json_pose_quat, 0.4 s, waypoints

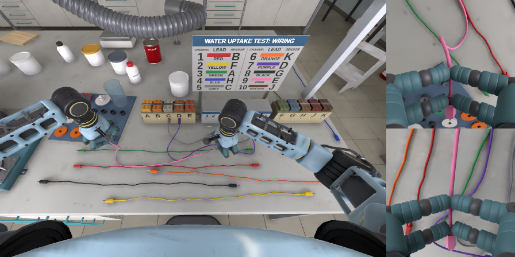R 409 -121 77, 2 -4 -100, 92 39 0, 0, tips 19 -6 109, 19 7 109, -19 9 109, -19 -8 109. L 421 341 118, 5 6 -100, -78 63 0, 0, tips 19 6 110, 19 -7 110, -19 -10 108, -19 9 108. Base. Head 0 56. Camera 124 1 643, 55 0 -83, 0 -100 0
{"right": {"position": [0.409, -0.121, 0.077], "rotation": [0.019, 0.550, 0.835, -0.010], "gripper": 0.000, "thumb": [0.019, -0.006, 0.109], "index": [0.019, 0.007, 0.109], "middle": [-0.019, 0.009, 0.109], "ring": [-0.019, -0.008, 0.109]}, "left": {"position": [0.421, 0.341, 0.118], "rotation": [0.033, -0.432, 0.901, 0.016], "gripper": 0.000, "thumb": [0.019, 0.006, 0.110], "index": [0.019, -0.007, 0.110], "middle": [-0.019, -0.010, 0.108], "ring": [-0.019, 0.009, 0.108]}, "base": [0.000, 0.000, 0.000], "head": [0.001, 0.981]}

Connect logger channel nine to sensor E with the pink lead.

{"right": {"position": [0.435, -0.211, 0.082], "rotation": [0.043, 0.308, 0.950, -0.014], "thumb": [0.019, -0.003, 0.107], "index": [0.019, 0.003, 0.106], "middle": [-0.019, 0.005, 0.106], "ring": [-0.019, -0.004, 0.106]}, "left": {"position": [0.446, 0.167, 0.116], "rotation": [0.040, -0.208, 0.977, 0.005], "thumb": [0.019, 0.002, 0.107], "index": [0.019, -0.002, 0.106], "middle": [-0.019, -0.008, 0.106], "ring": [-0.019, 0.008, 0.107]}, "head": [0.003, 0.979]}
